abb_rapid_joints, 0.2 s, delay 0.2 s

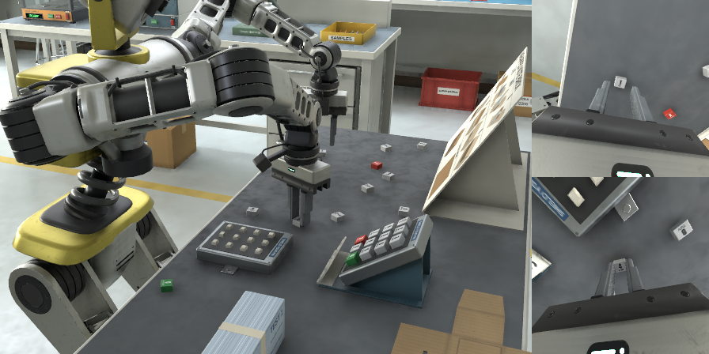R joints 106 -16 -116 86 -70 62 28, 323 137 20, 0 0 -100, -91 42 0, 20. L joints 37 113 -60 116 -81 64 -73, 257 496 43, 0 0 -100, 98 20 0, 36. Torso joints 356. Base. Camera 670 -878 588, -35 84 -41, 93 38 -1
T_ROB_R: MoveAbsJ [105.6,-16.2,-115.7,85.9,-70.5,62.2,28.3], vmax, fine, tool0;
T_ROB_R: g_MoveTo 19.8;
T_ROB_L: MoveAbsJ [37.3,113.1,-60.5,115.7,-81.5,64.0,-72.6], vmax, fine, tool0;
T_ROB_L: g_MoveTo 36.4;
Set_torso [355.7];
Set_base [0.0,0.0,0.0];

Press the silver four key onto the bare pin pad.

T_ROB_R: MoveAbsJ [108.4,-10.9,-110.9,92.9,-71.3,65.7,10.1], vmax, fine, tool0;
T_ROB_R: g_MoveTo 0.0;
